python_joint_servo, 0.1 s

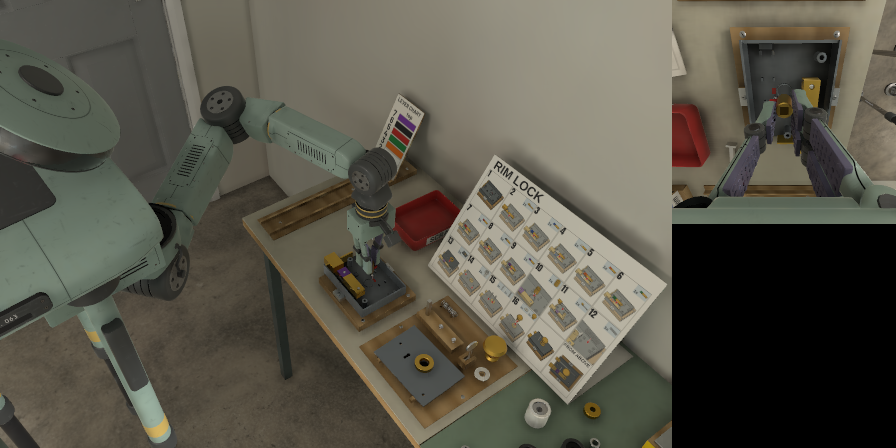R joints -36 107 80 114 70 91 16, 618 -178 104, 0 -1 -100, -99 11 0, 16. Torso joints 545. Base. Camera 21 -814 1106, 43 55 -72, 77 -63 -1
arm.servo_j([-0.625, 1.873, 1.396, 1.991, 1.224, 1.595, 0.286])
arm.gripper.move(0.016)
torso.move(0.545)
base.move(0.000, 0.000, 0.000)

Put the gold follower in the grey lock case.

arm.servo_j([-0.627, 1.860, 1.413, 2.001, 1.238, 1.585, 0.293])
arm.gripper.move(0.008)
